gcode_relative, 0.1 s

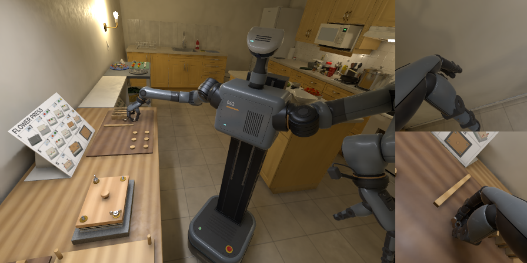R 110 -786 888, 0 0 -100, 83 -55 0, 10, tips 17 30 124, 25 59 125, 6 55 125, -13 40 66. L 379 443 1116, -1 0 -100, -50 -87 1, 96, tips 17 13 122, 29 -106 123, 6 -107 125, -18 -107 121. Camera 839 223 1548, -72 -45 -53, -57 82 8

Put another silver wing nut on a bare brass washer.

T1 G91 G1 X0.0 Y0.0 Z0.0 A0.0 B0.0 C0.0 S0.0
T1 M100 (thumb) 0.0 4.5 -1.9
T1 M100 (index) 0.0 -1.4 -1.0
T1 M100 (middle) 0.0 -1.7 -1.2
T1 M100 (ring) 0.0 0.0 -1.0
